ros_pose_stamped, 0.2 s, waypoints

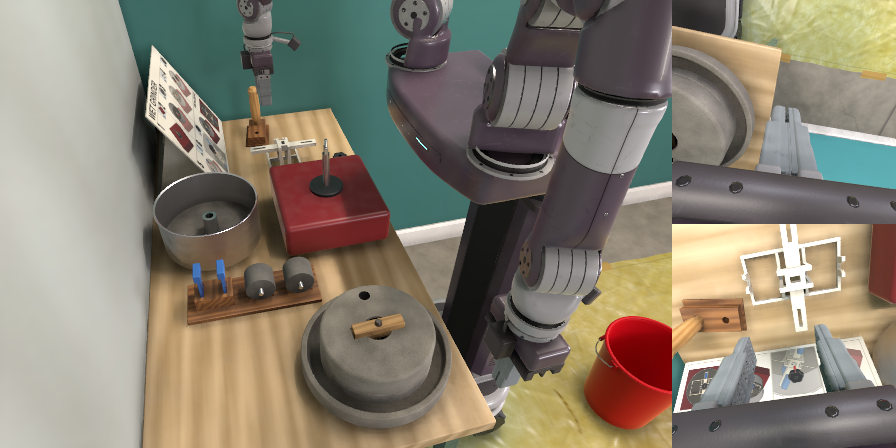R 365 -432 945, 1 1 -100, -1 100 1, 58. L 164 442 923, 0 -1 -100, 0 100 -1, 1. Base. Camera 478 709 1499, -20 -72 -66, -97 26 0
right_pose: {position: {x: 0.3654, y: -0.4315, z: 0.9449}, orientation: {x: -0.006, y: 1.000, z: 0.006, w: 0.003}}
right_gripper: {position: 0.0584}
left_pose: {position: {x: 0.1640, y: 0.4418, z: 0.9228}, orientation: {x: -0.001, y: 1.000, z: -0.003, w: 0.000}}
left_gripper: {position: 0.0014}
base: {forward: 0.0000, left: 0.0000, turn_left: 0.000}

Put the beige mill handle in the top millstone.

right_pose: {position: {x: 0.3696, y: -0.4881, z: 0.9456}, orientation: {x: -0.006, y: 1.000, z: 0.001, w: 0.003}}
left_pose: {position: {x: 0.1640, y: 0.4420, z: 0.9227}, orientation: {x: -0.001, y: 1.000, z: -0.002, w: 0.000}}
left_gripper: {position: 0.0057}
